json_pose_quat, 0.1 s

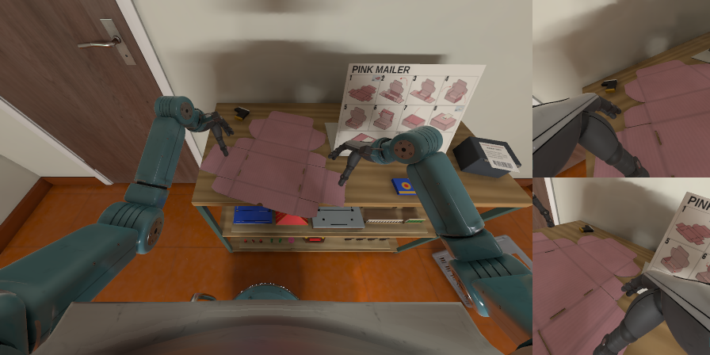R 509 -224 832, -13 37 -92, 99 -1 -14, 96, tips 15 -12 123, 21 106 124, 4 106 125. L 625 136 831, -12 -37 -92, -99 0 13, 96, tips 15 12 123, 21 -106 124, 4 -106 125. Base. Head 0 56. Camera 159 0 1299, 56 0 -83, 0 -100 0
{"right": {"position": [0.509, -0.224, 0.832], "rotation": [0.182, -0.704, -0.681, -0.086], "gripper": 0.096, "thumb": [0.015, -0.012, 0.123], "index": [0.021, 0.106, 0.124], "middle": [0.004, 0.106, 0.125]}, "left": {"position": [0.625, 0.136, 0.831], "rotation": [0.181, 0.702, -0.684, 0.088], "gripper": 0.096, "thumb": [0.015, 0.012, 0.123], "index": [0.021, -0.106, 0.124], "middle": [0.004, -0.106, 0.125]}, "base": [0.000, 0.000, 0.000], "head": [0.001, 0.979]}

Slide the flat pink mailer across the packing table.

{"right": {"position": [0.510, -0.224, 0.824]}, "left": {"position": [0.626, 0.135, 0.824]}, "head": [0.002, 0.977]}
